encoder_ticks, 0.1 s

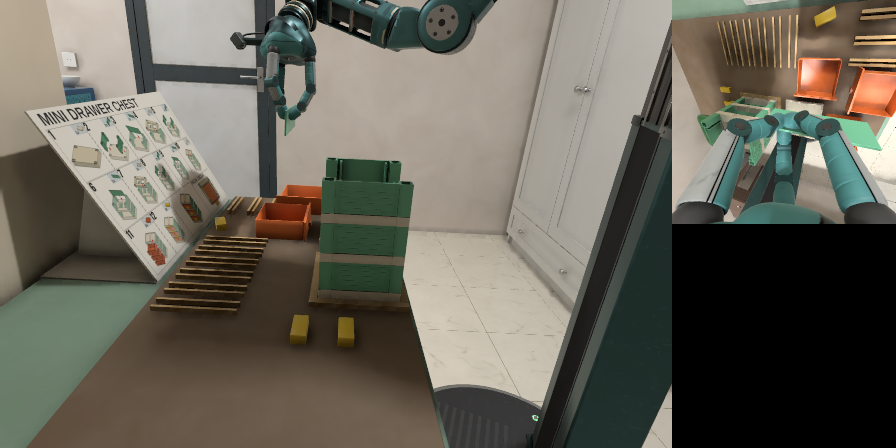R joints 1 27 81 57 -100 115, 512 122 260, -11 28 -95, -16 -95 -26, 0, tips 0 -6 151, 6 3 151, -9 5 152. Torso joints 837. Base. Camera 138 769 345, 35 -86 -38, -92 -40 5
2063,2357,2969,2700,909,3361,0,0,-6,151,6,3,151,-9,5,152,837,0,0,2048

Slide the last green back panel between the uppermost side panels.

2001,2272,3112,2696,924,3445,29,-1,16,137,-22,-13,126,25,-12,124,837,0,0,2048
